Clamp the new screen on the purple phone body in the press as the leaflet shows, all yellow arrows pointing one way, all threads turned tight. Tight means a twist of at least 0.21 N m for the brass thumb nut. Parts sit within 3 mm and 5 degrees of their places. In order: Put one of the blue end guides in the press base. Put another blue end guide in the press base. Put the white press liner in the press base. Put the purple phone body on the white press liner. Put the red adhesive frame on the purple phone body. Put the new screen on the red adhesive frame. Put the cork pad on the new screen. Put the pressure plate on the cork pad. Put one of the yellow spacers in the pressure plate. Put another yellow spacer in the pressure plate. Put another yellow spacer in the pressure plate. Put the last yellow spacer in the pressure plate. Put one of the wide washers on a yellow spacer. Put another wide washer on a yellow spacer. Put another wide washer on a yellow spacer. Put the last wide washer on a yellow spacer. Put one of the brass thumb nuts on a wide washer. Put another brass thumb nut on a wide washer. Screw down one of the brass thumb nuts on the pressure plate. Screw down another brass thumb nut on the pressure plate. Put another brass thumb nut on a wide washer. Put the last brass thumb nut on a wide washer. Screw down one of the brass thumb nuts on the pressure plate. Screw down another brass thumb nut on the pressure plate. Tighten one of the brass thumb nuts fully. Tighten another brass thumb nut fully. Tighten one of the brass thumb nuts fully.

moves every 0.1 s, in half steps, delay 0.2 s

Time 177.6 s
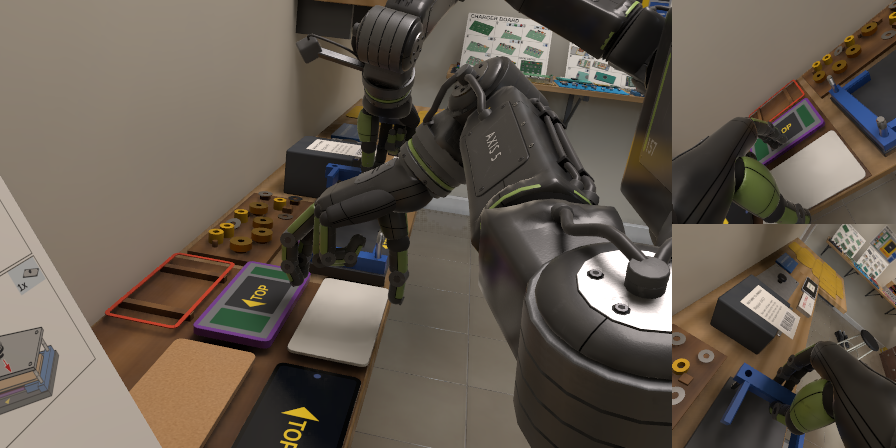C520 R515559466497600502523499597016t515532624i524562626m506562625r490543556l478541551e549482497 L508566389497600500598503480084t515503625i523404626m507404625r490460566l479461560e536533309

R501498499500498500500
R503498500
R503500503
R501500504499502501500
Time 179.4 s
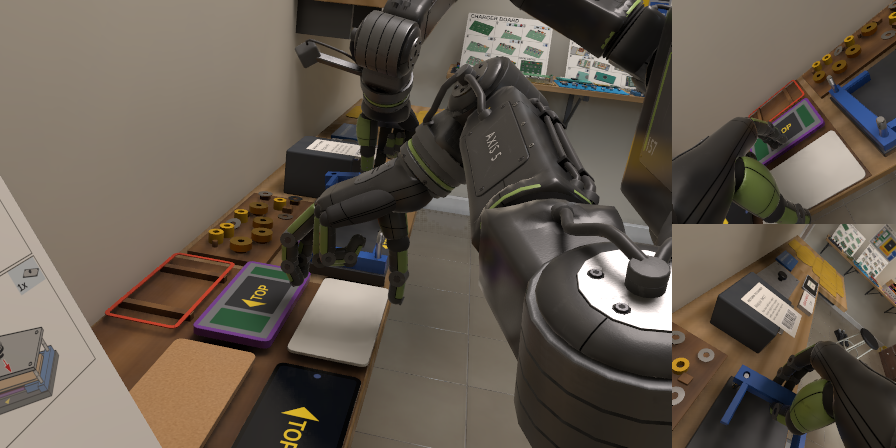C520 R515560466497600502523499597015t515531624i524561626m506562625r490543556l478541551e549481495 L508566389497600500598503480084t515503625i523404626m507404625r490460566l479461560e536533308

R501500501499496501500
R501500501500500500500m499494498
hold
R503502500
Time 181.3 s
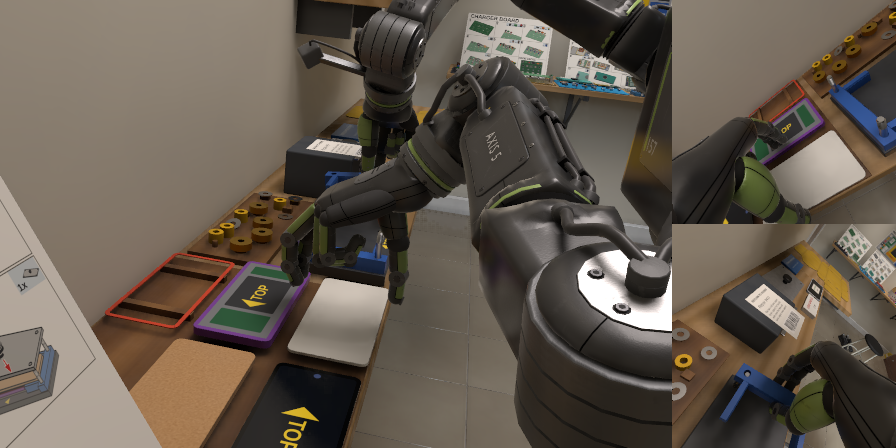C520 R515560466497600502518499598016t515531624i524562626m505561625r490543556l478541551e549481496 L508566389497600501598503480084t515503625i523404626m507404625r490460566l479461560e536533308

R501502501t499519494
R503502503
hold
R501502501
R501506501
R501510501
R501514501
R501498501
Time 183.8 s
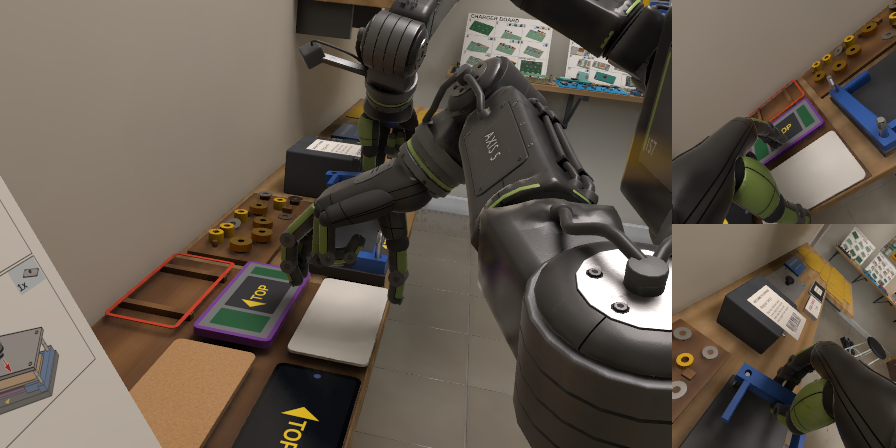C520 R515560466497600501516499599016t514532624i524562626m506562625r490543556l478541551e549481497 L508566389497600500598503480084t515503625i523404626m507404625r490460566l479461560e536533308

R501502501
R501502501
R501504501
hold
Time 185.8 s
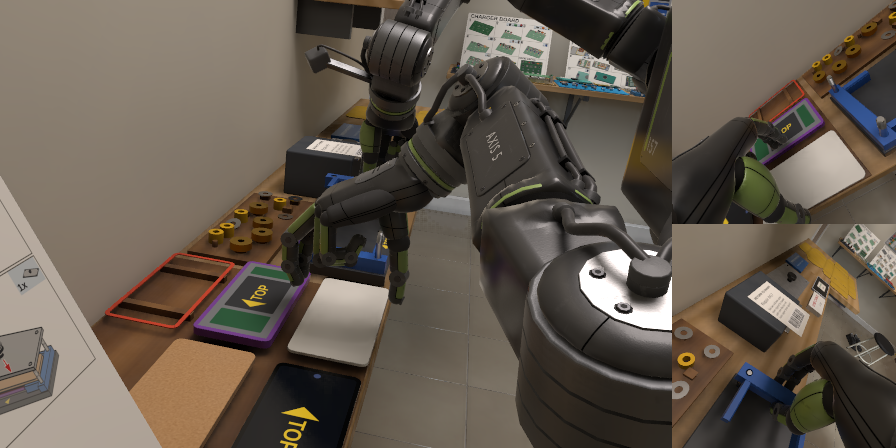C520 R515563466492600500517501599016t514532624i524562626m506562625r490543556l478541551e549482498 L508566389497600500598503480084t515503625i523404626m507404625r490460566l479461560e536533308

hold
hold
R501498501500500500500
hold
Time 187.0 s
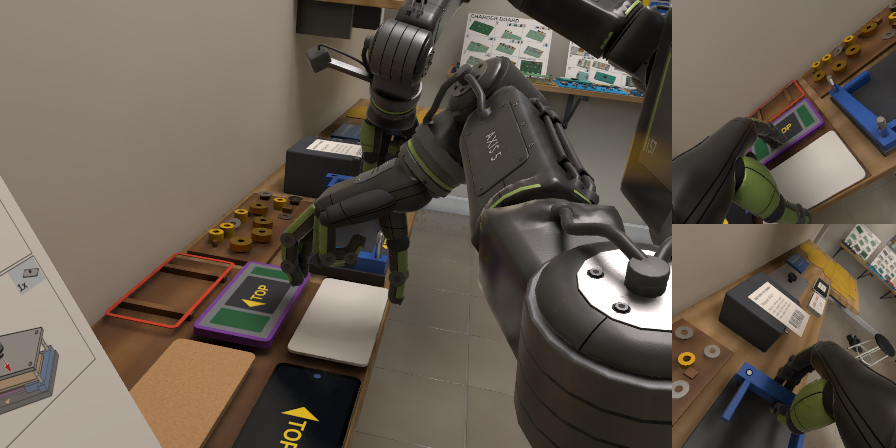C520 R515562466493600500516501599016t514532624i524562626m506562626r490543556l478541551e550482498 L508566389497600500598503480084t515503625i523404626m507404625r490460566l479461560e536533308

R503502500
hold
hold
R501504499
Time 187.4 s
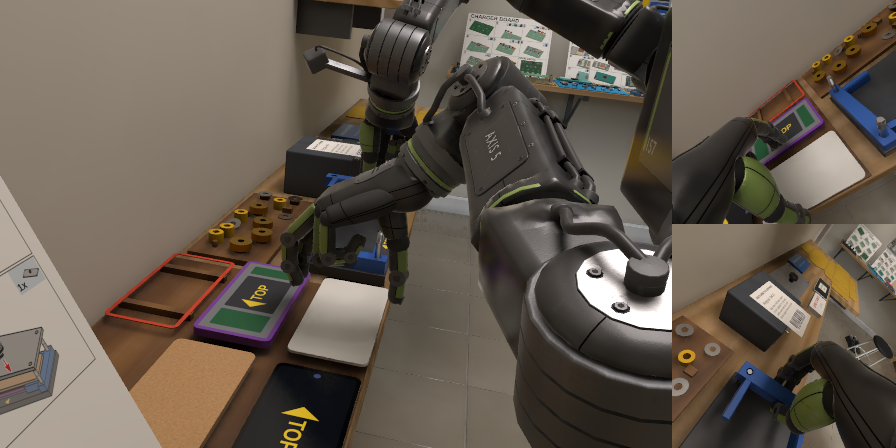C520 R515562466494600499515501599016t515532625i524562626m506562626r490543556l478541551e549482498 L508566389497600500598503480084t515503625i523404626m507404625r490460566l479461560e536533308

R501508499
R503512500
R503498500
hold
hold
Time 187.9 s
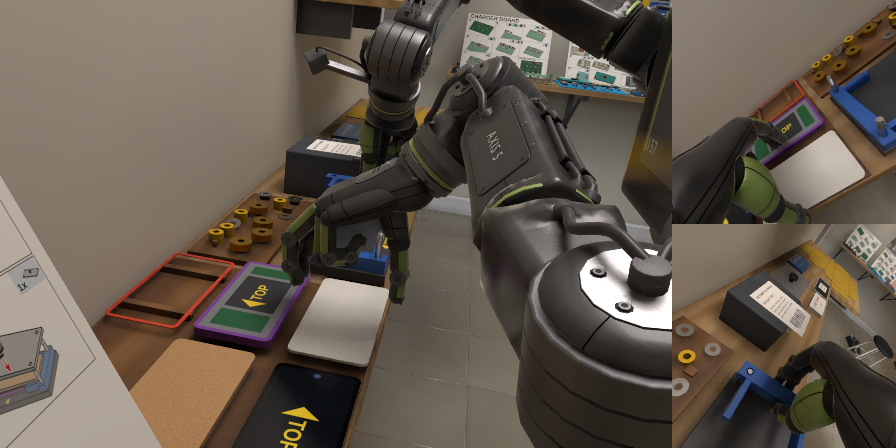C520 R515563466494600500515501599015t515532624i524562626m506562625r490543556l478541551e549482498 L508566389497600500598503480084t515503625i523404626m507404625r490460566l479461560e536533308

hold
hold
hold
hold
R501496501499500499500
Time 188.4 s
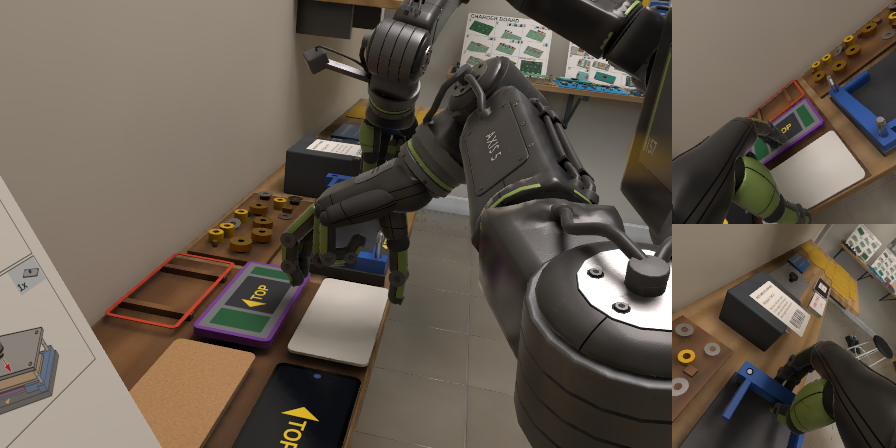C520 R515562466494600499515501599016t515532624i524562626m506562626r490543556l478541551e549482498 L508566389497600500598503480084t515503625i523404626m507404625r490460566l479461560e536533308

hold
R501498501500498500500
R501500501
R503500500500500500500
R503502500
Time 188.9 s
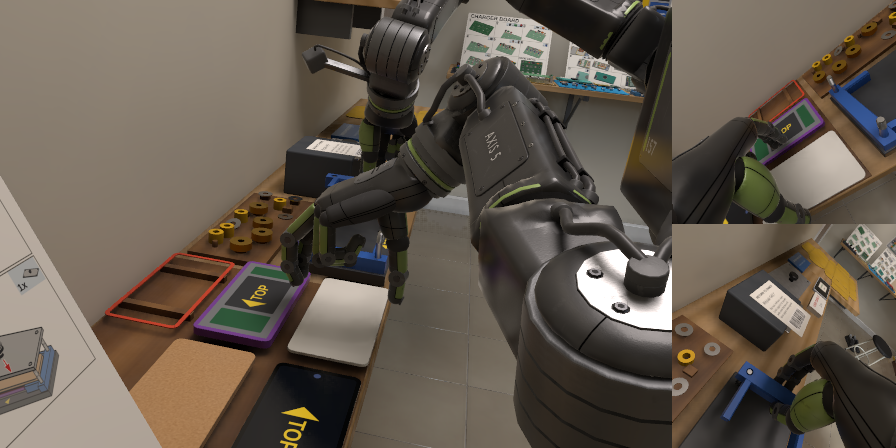C520 R515562466495600499515502599016t515532625i524562626m506562626r490543556l478541551e550482498 L508566389497600500598503480084t515503625i523404626m507404625r490460566l479461560e536533308

hold
R503504503
R503508503
R503512500
R501498501
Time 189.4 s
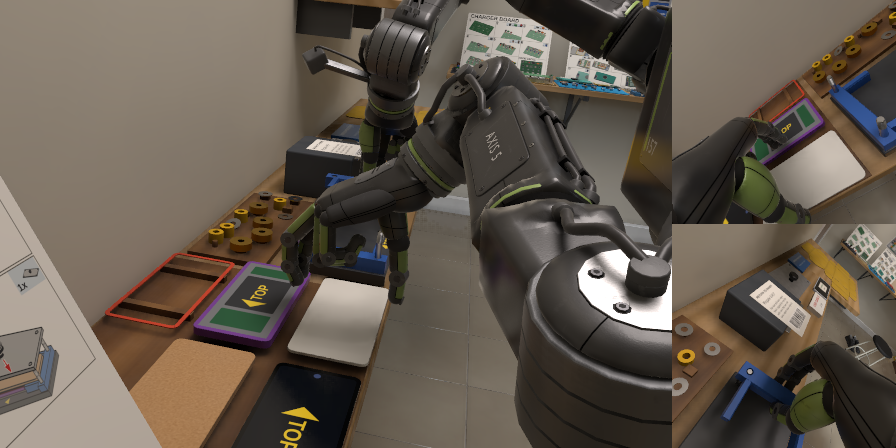C520 R515563466495600499515502599016t515531625i524562626m506562625r490543556l478541551e549482498 L508566389497600500598503480084t515503625i523404626m507404625r490460566l479461560e536533308

hold
hold
hold
hold
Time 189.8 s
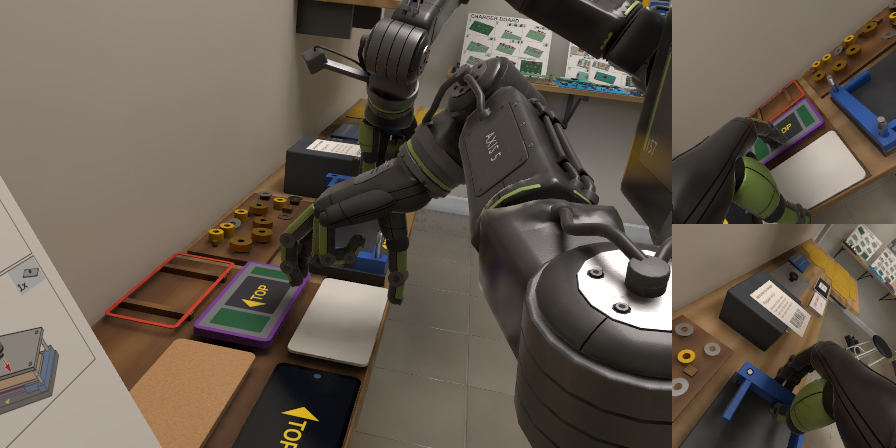C520 R515563466495600499515502599016t514531625i524562626m506562625r490543556l478541551e549482498 L508566389497600500598503480084t515503625i523404626m507404625r490460566l479461560e536533308

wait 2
R503498500
R501496501500498500500
R501498501
R503500500
hold
Rt498518494
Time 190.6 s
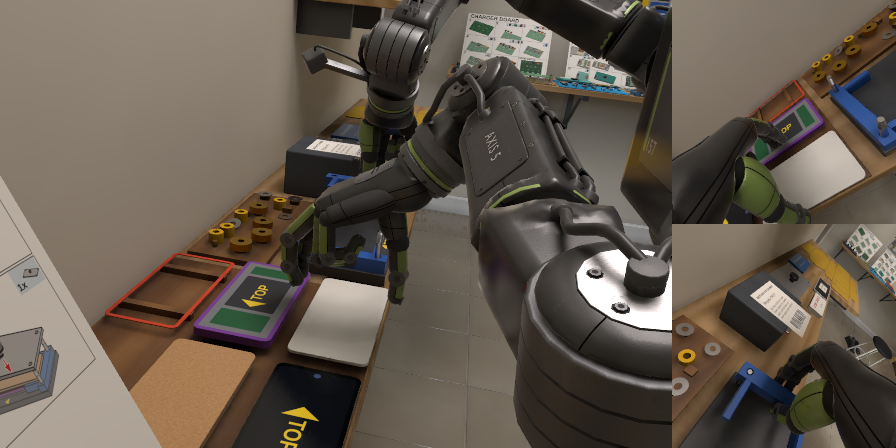C520 R515562466495600499515502599016t515531625i524562626m506562625r490543556l478541551e549482498 L508566389497600500598503480084t515503625i523404626m507404625r490460566l479461560e536533308

R501502501
hold
R501506501
R501510501
R501498501
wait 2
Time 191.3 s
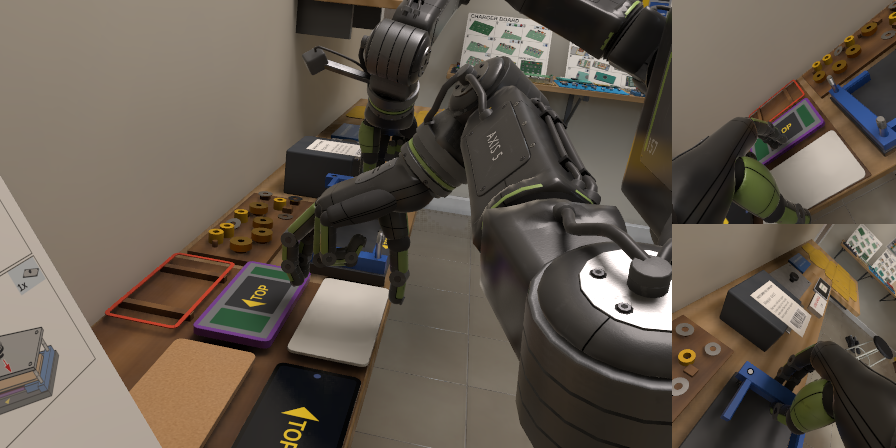C520 R515563466495600499515502599015t514532624i524562626m506562625r490543556l478541551e549483498 L508566389497600501598503480084t515503625i523404626m507404625r490460566l479461560e536533308

hold
hold
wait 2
R501498501500502500500
R501498501501508499500
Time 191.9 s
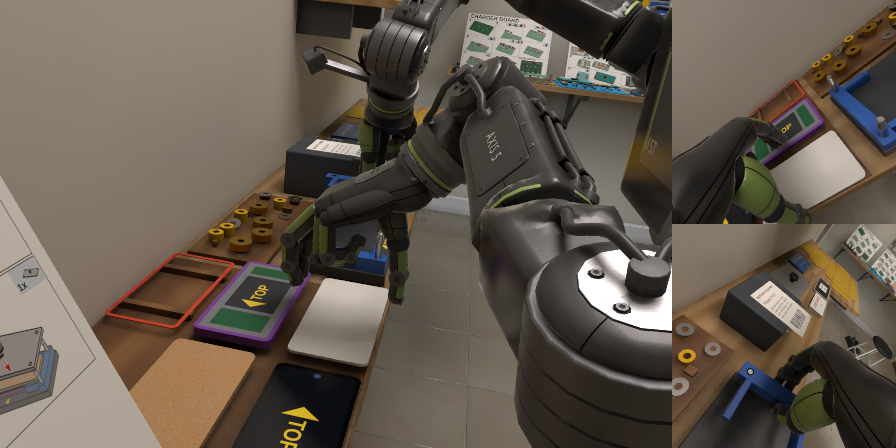C520 R515562466495600499515502599016t514532625i524562626m506562625r490543556l478541551e549483498 L508566389497600500598503480084t515503625i523404626m507404625r490460566l479461560e536533308

R503498500503510500500
R504498501503508500500
R503500503
R503502503500502500500t501517494m500493497
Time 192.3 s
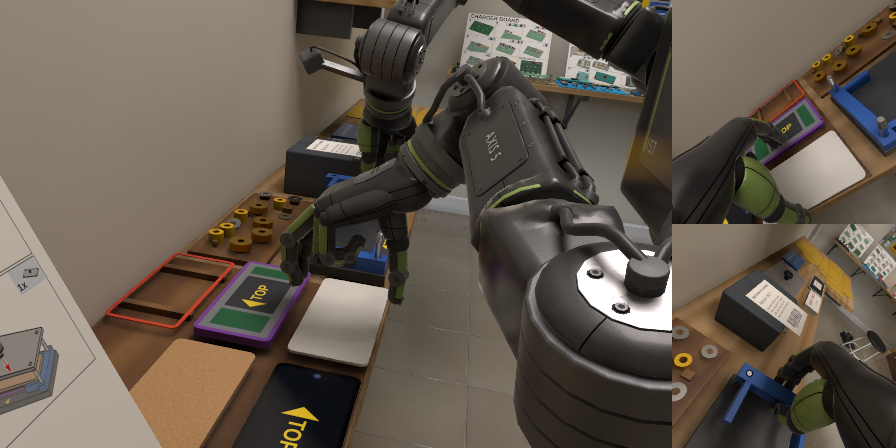C520 R515562466495600501520500598016t513532624i524562626m506562626r490543556l478541551e549483497 L508566389497600500598503480084t515503625i523404626m507404625r490460566l479461560e536533308

R503506503
R501510501
R501514501
R501498501
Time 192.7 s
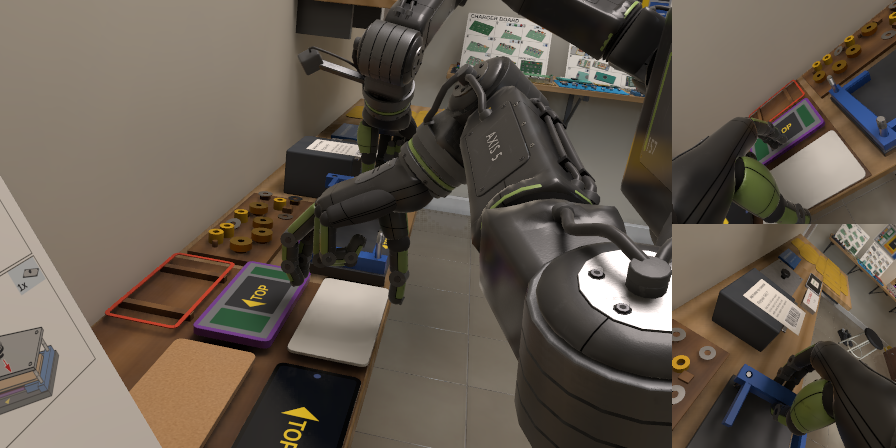C520 R515563466495600501522500598015t513531624i524561626m506562625r490543556l478541551e548483497 L508566389497600501598503480084t515503625i523404626m507404625r490460566l479461560e536533308

hold
hold
hold
hold
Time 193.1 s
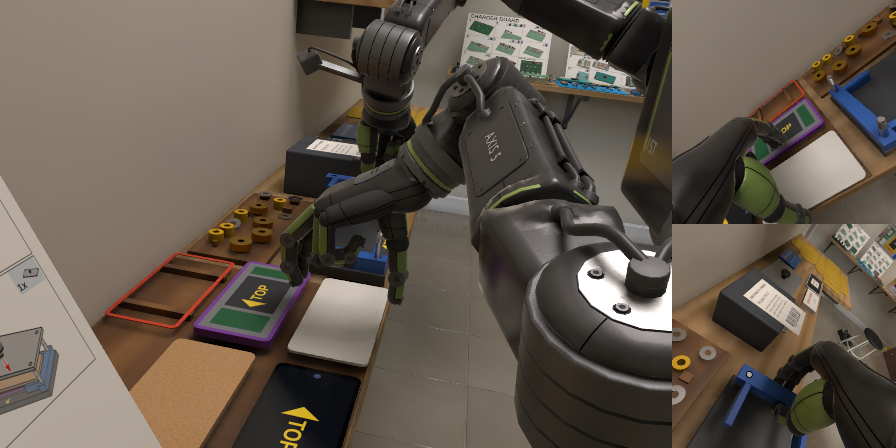C520 R515563466495600501522500598015t513531624i524561626m506562625r490543556l478541551e548483497 L508566389497600500598503480084t515503625i523404626m507404625r490460566l479461560e536533309

hold
R504498501501500499500t502518495
R504496501504502499500
R503496503504502499500
R501498501
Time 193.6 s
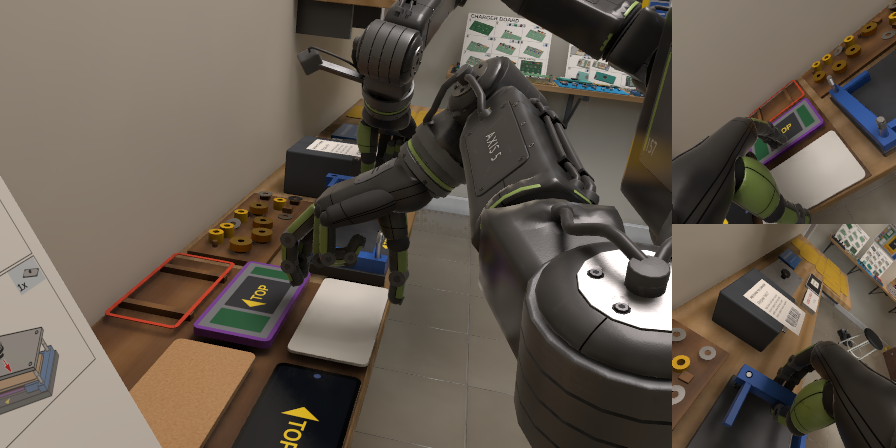C520 R515563466496600501522500598016t513531624i524561626m506562625r490543556l478541551e548483497 L508566389497600500598503480084t515503625i523404626m507404625r490460566l479461560e536533308

R501502501
R503502503
R503504503
R503506503
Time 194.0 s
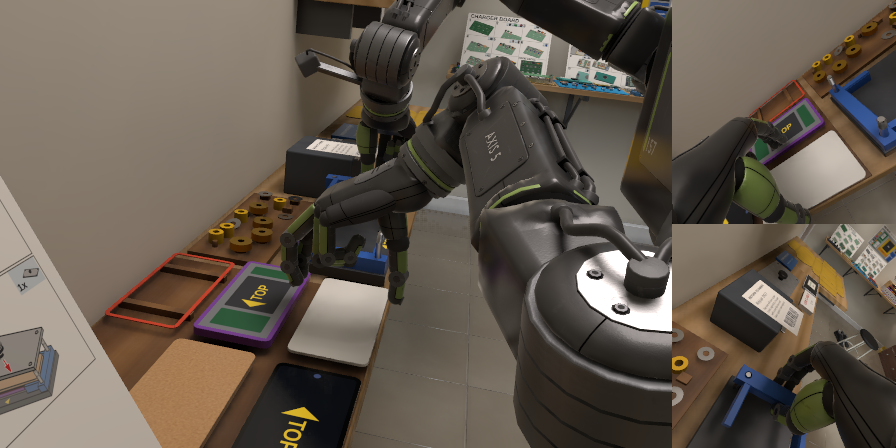C520 R515563466497600503523498597016t513531624i524561626m506562625r490543556l478541551e548484496 L508566389497600501598503480084t515503625i523404626m507404625r490460566l479461560e536533308

R503510503
R503512503
R501498501t503518495m500494498
hold
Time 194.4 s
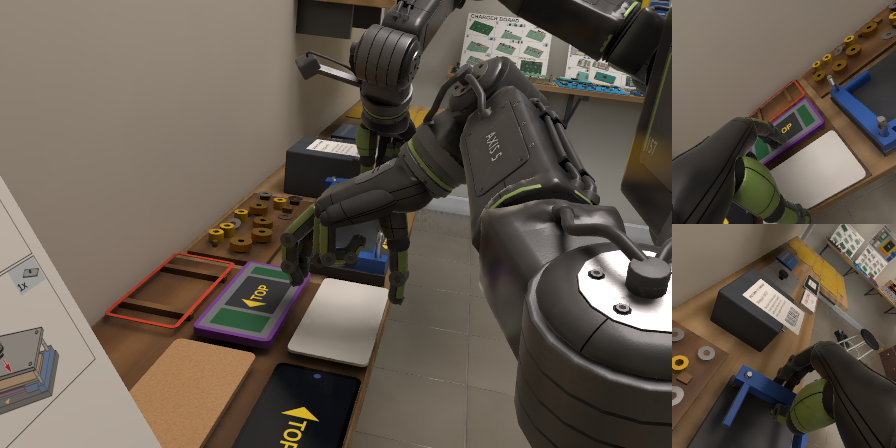C520 R515563466496600503523498597015t513531624i524561626m506562625r490543556l478541551e548484496 L508566388497600501598503480084t515503625i523404626m507404625r490460566l479461560e536533308

hold
hold
hold
hold
R503498503
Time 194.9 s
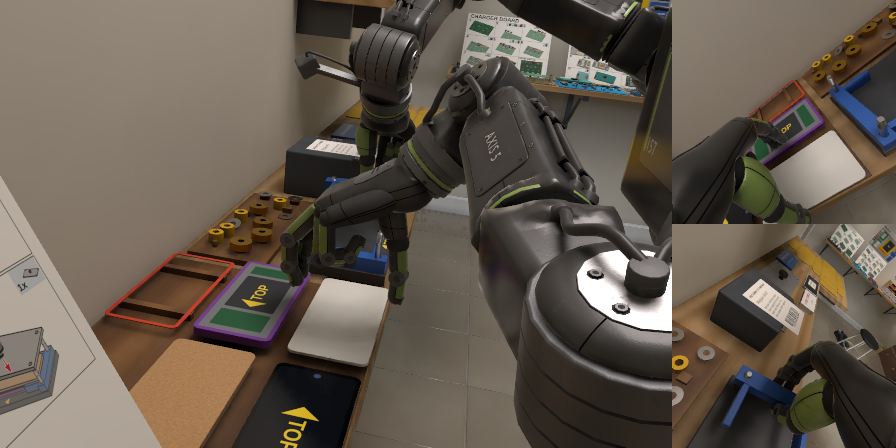C520 R515563466497600503523498597016t514531625i524561626m506562625r490543556l478541551e548484496 L508566389497600501598503480084t515503625i523404626m507404625r490460566l479461560e536533309

R504496501499502504500
R504496499499504507500
R504498499500502506500e503482489
R504500499500500503500e502472477
R503502500500500503500t504519494e503474480
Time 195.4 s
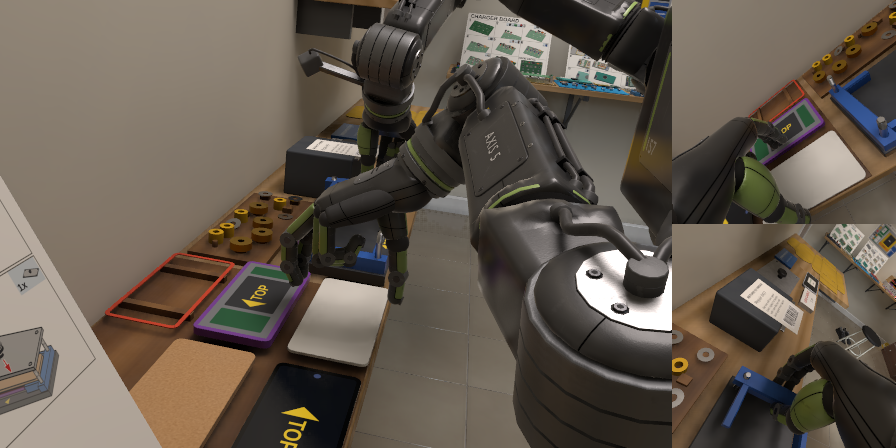C520 R515563466494600503525499597016t514531625i524561626m506562625r490543556l478541551e548484496 L508566389497600500598503480084t515503625i523404626m507404625r490460566l479461560e536533308

R503506500e501484484
R503508500e500490486
R503510500e498494487
R503508500e498494487
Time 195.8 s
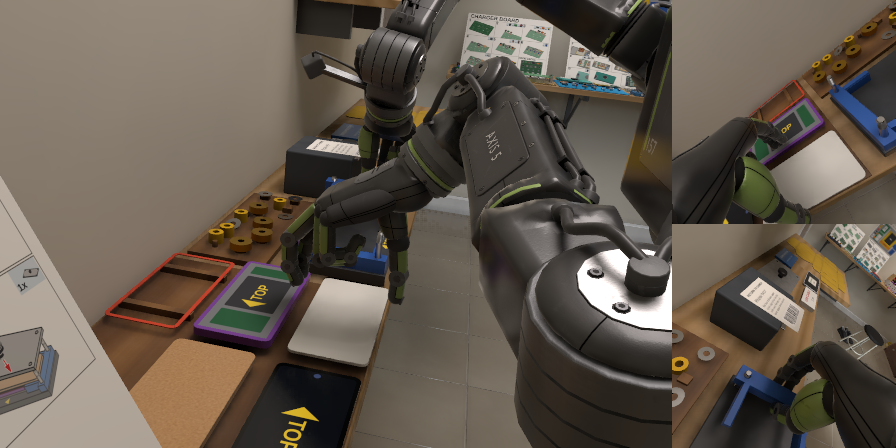C520 R515564466492600503525499597016t514531625i524561626m506562626r490543556l478541551e548479492 L508566389497600500598503480084t515503625i523404626m507404625r490460566l479461560e536533308

R503510500e498494487
R503510500e498494487
R503510500e497496486
R503508500e498496487
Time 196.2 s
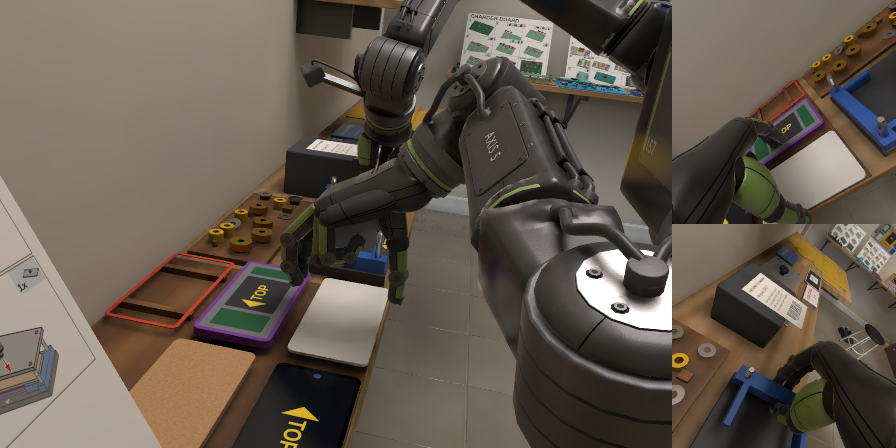C520 R515567466492600503525499597015t514531625i524561626m506562626r490543556l478541551e548477489 L508566389497600500598503480084t515503625i523404626m507404625r490460566l479461560e536533308

R503508500e497498489
R503510500e497498489
R503510500e497498486
R503510500e497498486
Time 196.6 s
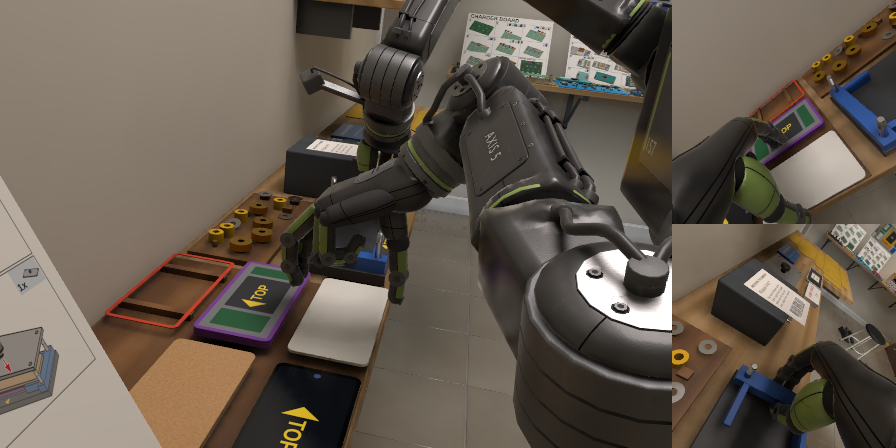C520 R515569466492600503525499597015t514532625i524561626m506563626r490543556l478541551e548476487 L508566389497600500598503480084t515503625i523404626m507404625r490460566l479461560e536533308

R503508500e497498489
hold
hold
R501498501
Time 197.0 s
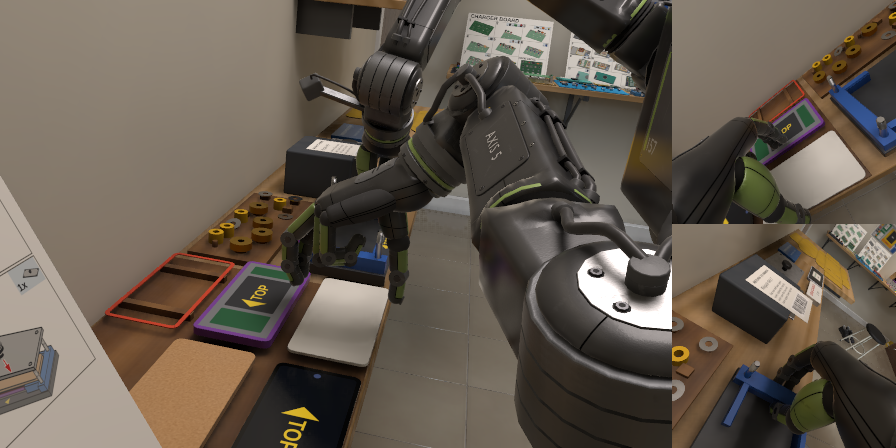C520 R515571466492600503525499597016t514531625i524561626m506563626r490543556l478541551e547475484 L508566389497600501598503480084t515503625i523404626m507404625r490460566l479461560e536533308

hold
hold
R503498500
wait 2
Rt502509497i499494498m500496498
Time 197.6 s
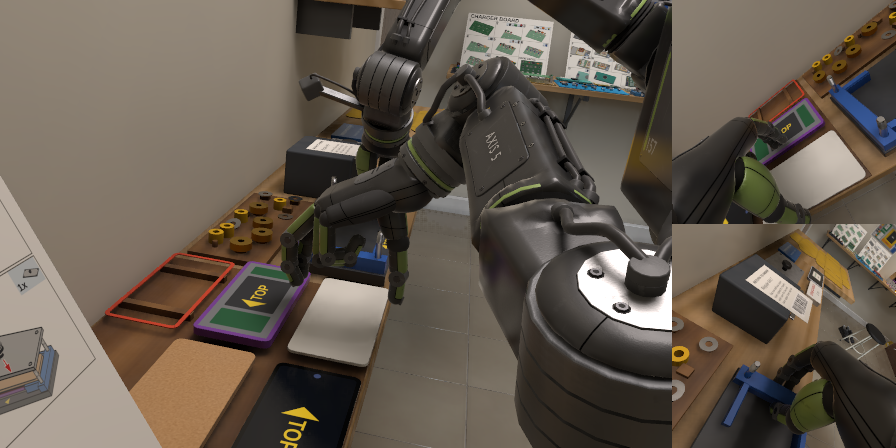C520 R515571466492600503525499597016t514531625i524561626m506563626r490543556l478541551e547475484 L508566389497600500598503480084t515503625i523404626m507404625r490460566l479461560e536533308

Rt500499500i500499500m500499500
Rt500498500i500502500m500502500
Rt500496500i500504500m500504500
Rt500493500i500509500m500508500r500499502l500499501
Rt501494500i499507500m500506500r501496503l501497503
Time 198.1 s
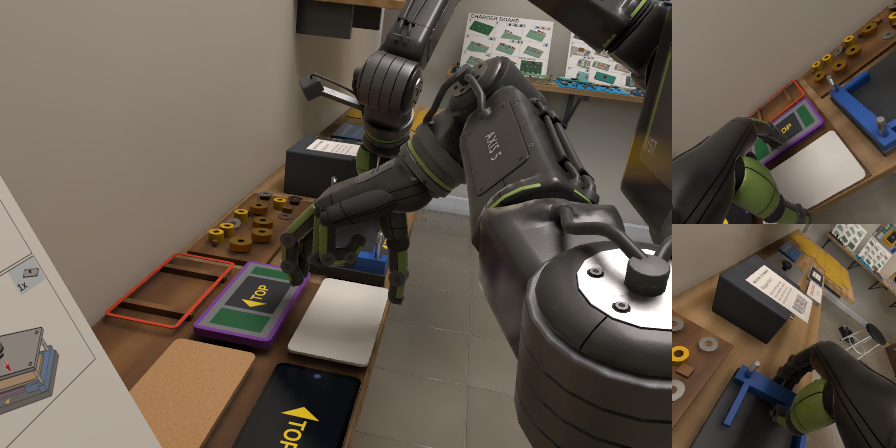C520 R515571466492600503525499597020t514529625i525563626m506564626r490543556l478541551e547475484 L508566389497600500598503480084t515503625i523404626m507404625r490460566l479461560e536533308

Rt501497500i499504500m500503500r500499505l501498505
Rr500499504
Rt500501500i500499500r500501505l501500504
Rm500499500r500499505l500501505
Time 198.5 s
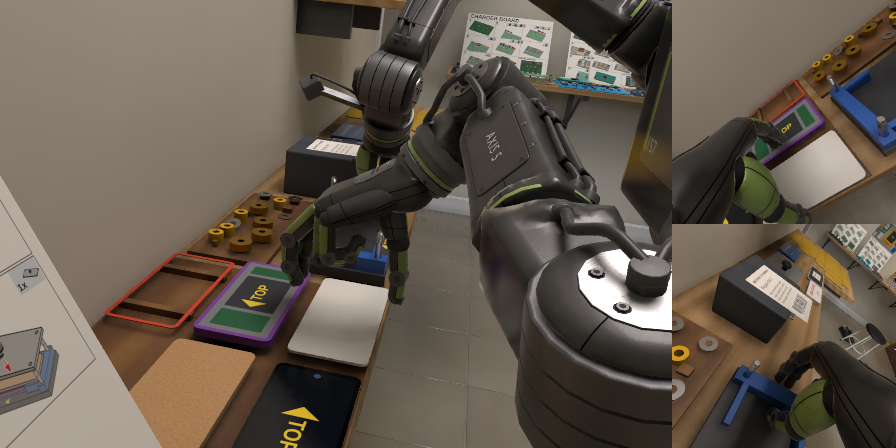C520 R515571466492600503525499597032t515524625i524570626m506570626r490541560l479539555e547475484 L508566389497600500598503480084t515503625i523404626m507404625r490460566l479461560e536533308

Rl500501505
Rr500500502l500500505
Rr500500501
L504506501
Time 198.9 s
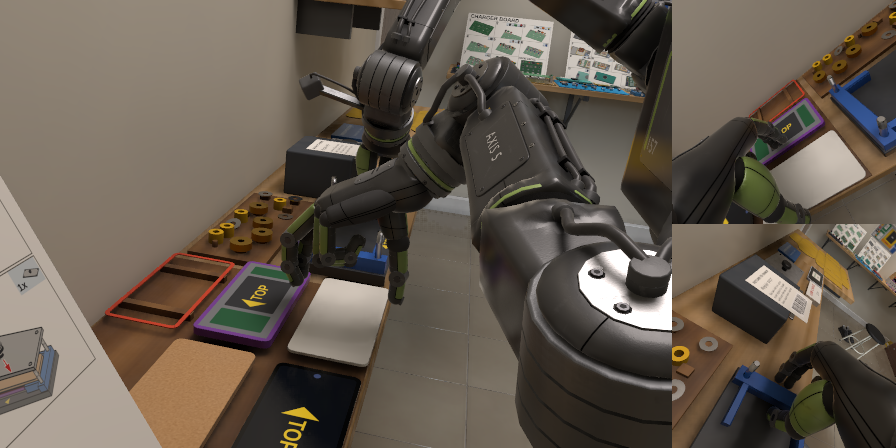C520 R515570466493600503525499597030t515524625i524569626m506570626r490540565l479540560e547475484 L508566389497600501598503480084t515503625i523404626m507404625r490460566l479461560e536533308

L507524498
L508530497
Rl501501501 L506524500
Rl501501500 L501516501
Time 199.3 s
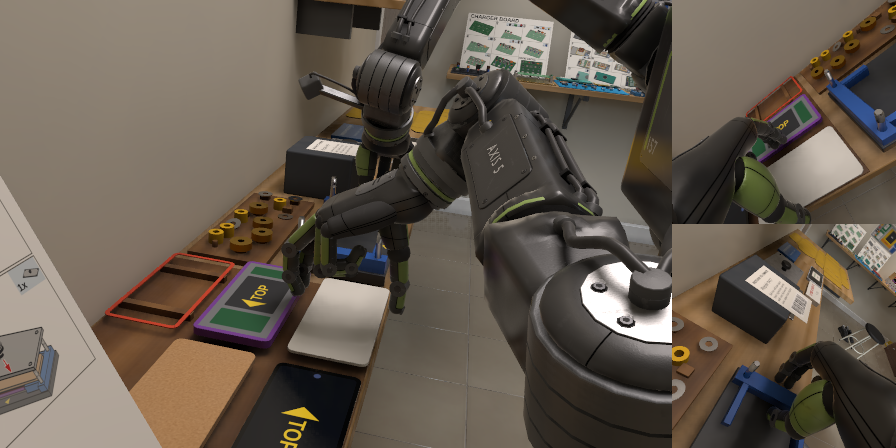C520 R515570466493600503525499597030t515524625i524569626m506569626r490540566l479539561e547475484 L509570388497600500598503480084t515503625i523404626m507404625r490460566l479461560e537534308

L499510501
L500508503
L503512503
Rl500500499 L504510501
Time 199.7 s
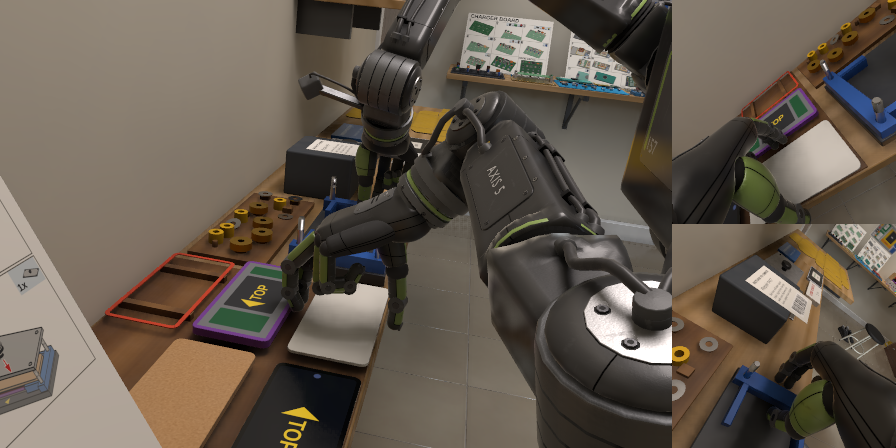C520 R515570466493600503525499597030t515524625i524569626m506569626r490540566l479539561e547475484 L509573388497600500598503480084t515503625i523404626m507404625r490460566l479461560e538536307

L503504500
Lm499500500
hold
Rl500499500 Lt500490500i500511500m500512500
hold
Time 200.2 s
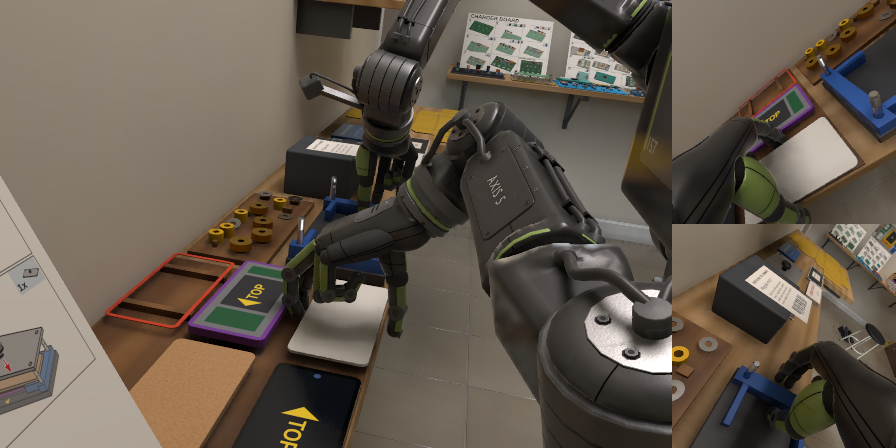C520 R515570466493600503525499597030t515524625i524569626m506569626r490540566l479539560e547475484 L509575388497600501598503480084t515503625i523404626m507404625r490460566l479461560e539537307

Lt500491500i500509500m500505500
Lt500499500i500498500m500499500
Lt501494501i500499500m500501500r500500499l500499499
Lt501490501i500502500m500505499r500500497l500500497
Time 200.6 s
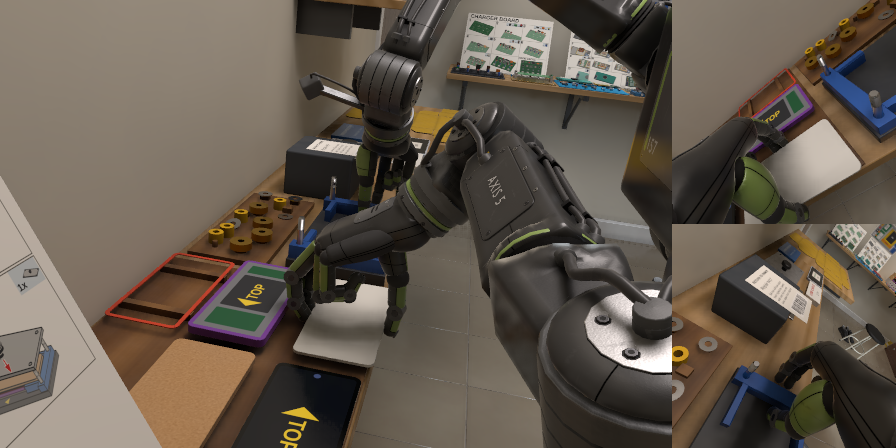C520 R515571466493600503525499597030t515524625i524569626m506569626r490540566l479539560e548475484 L509575388497600500598503480072t515499624i524412626m506411626r490460566l479461560e539537307

Lt501490501i500504500l501500497
Lt500490500i500506500m500507499r500500497l501500497
Lr500500497l501499497
hold
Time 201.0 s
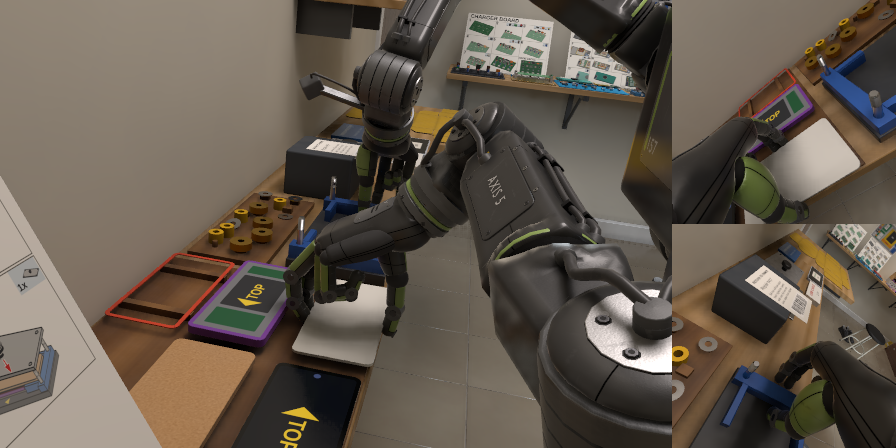C520 R515571466493600503525499597030t515524625i524569626m506569626r490540566l479539560e548475484 L509575388497600500598503480072t515497625i524410626m506410625r490460563l479461557e539537307

Lr500500497l500500498
Rl501500500 Lr500500497l500500498
hold
L503498503
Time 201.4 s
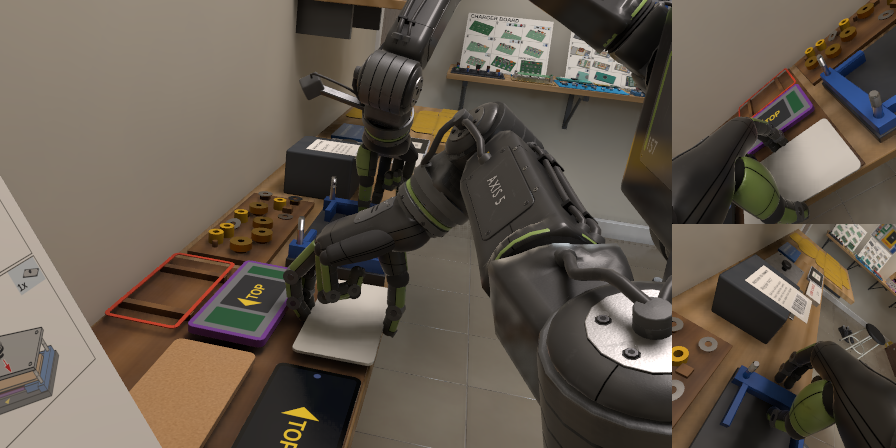C520 R515571466493600503525499597030t515524625i524569626m506569626r490540566l479539560e548475484 L509575388497600500598503480072t515497625i524411625m507411625r491460560l479461554e539537307

Lr499499498l500499499
hold
Rl500501500 L501498501
Lr500498499l500499499
R503496500 L501494501
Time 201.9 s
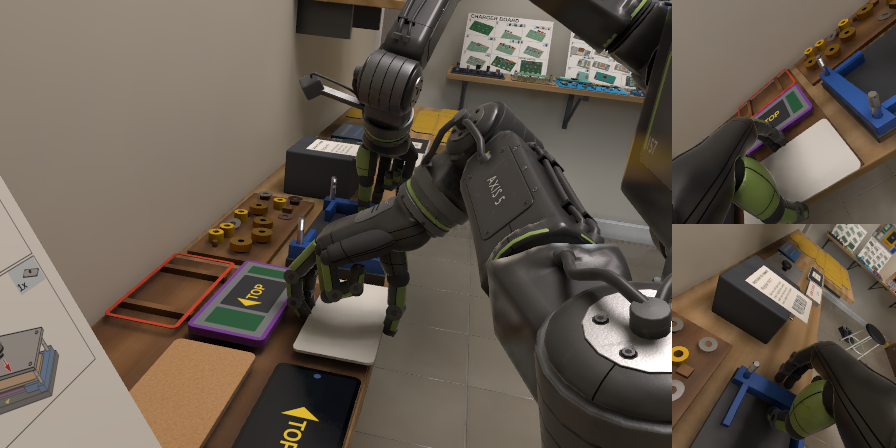C520 R515571466493600503525499597030t515524625i524569626m506569626r490540566l479539560e548475484 L509575388497600500598503480072t515497625i524411625m507411625r490459557l479459552e539538307

R514472500500498500500e510492521 L501478501
R527444507500490500500l500499500e525484546 L503456503
R537442536500462500500e546474578 L503430511
R543456567499434499500e568480611 L505414527
R547470581497418497500e587512643 L504436562
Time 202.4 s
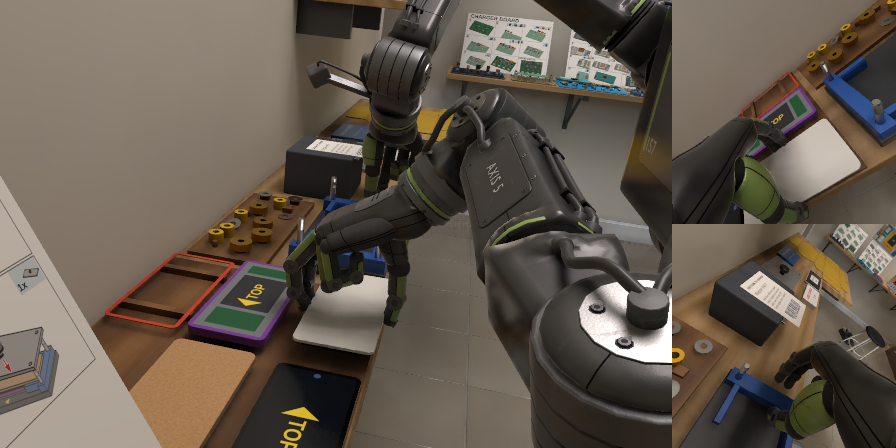C520 R518565466493600503522499598030t515524625i524569626m506569626r490540566l479540560e550473489 L509571388497600501598503480072t515497625i524411625m507411625r490458556l478459551e537536308

R542480586500414497500e608530650 L504470593
R537484583501416499500e631530632 L504490605e439482608
R534482577503420497500 L504496602e449458601
R529482570503426497500 L504498590e462458591
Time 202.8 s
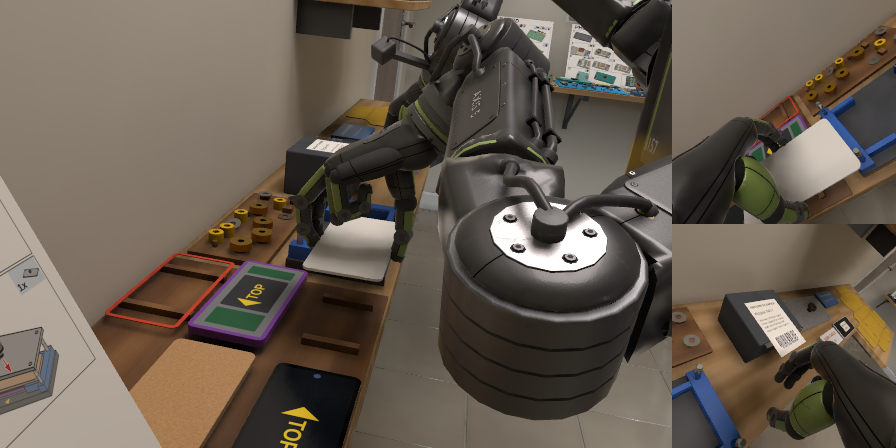C520 R527558482494600498466500594030t515524625i524569626m506569626r490540566l479539559e569474517 L509559400497600501598503480071t515497625i524411625m507411625r490458556l478459551e526532323

R522486563503434497500 L505500581e473466580
R518488559503436497500e642616560 L504500573e480470578
R514488558503438497500e629640539 L503500572e490482577
R512488559503438500500 L504502573500500500500e494494581
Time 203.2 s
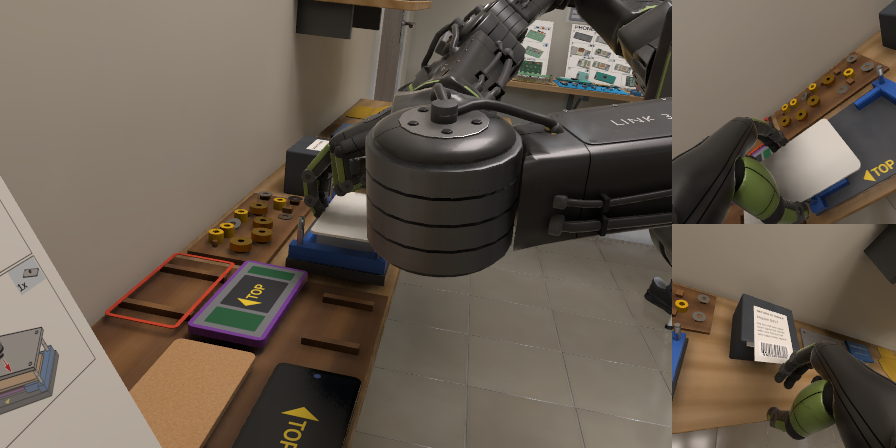C520 R533555497498600497421500561030t515524625i524569626m506569626r490540566l479539559e603486539 L510559421497600500598503480071t515497625i524411625m507411625r490458556l478459551e518524343

R515488559503438500500 L504504573e497490575
R515486554503442500500e564568492 L502522558e499486558
R512488545503448500500e542534491 L501548537e502502535
R509492528503466500500e523516494 L502544516
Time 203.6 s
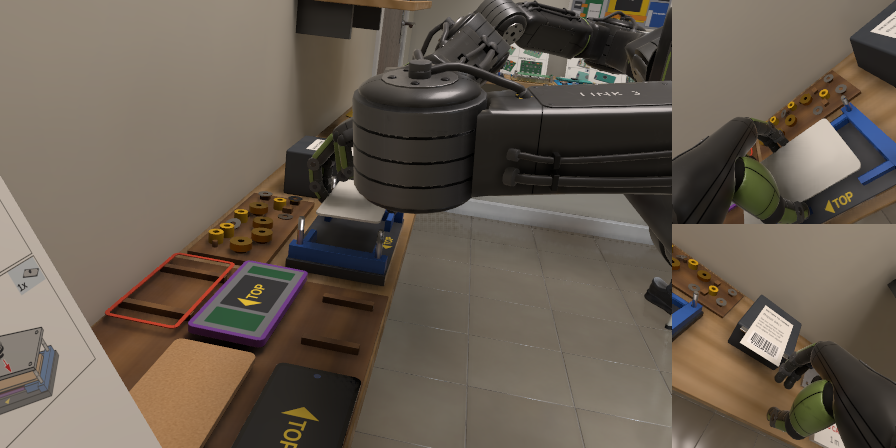C520 R536553510500600498402500519030t515524625i524569626m506569626r490540566l479539559e627513543 L510560437497600499598503480071t515497625i524411625m507411625r490458556l478459551e516521360

Re510506498 L501518501
R501498499 L501502499501500501500
hold
hold
